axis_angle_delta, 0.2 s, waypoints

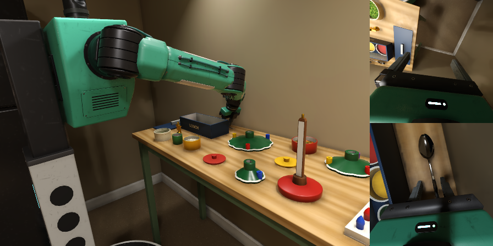R 761 19 18, 8 46 -88, 99 -16 1, 47. L 499 499 329, 0 0 -100, 0 100 0, 110. Base. Camera -184 -828 393, 59 76 -27, 78 -63 -9

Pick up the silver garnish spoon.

right position: -0.1 -0.1 -0.5; rotation: -0.89 -0.42 0.15 0.2
left position: 0.0 0.0 0.0
base: 0.0 0.0 0.0
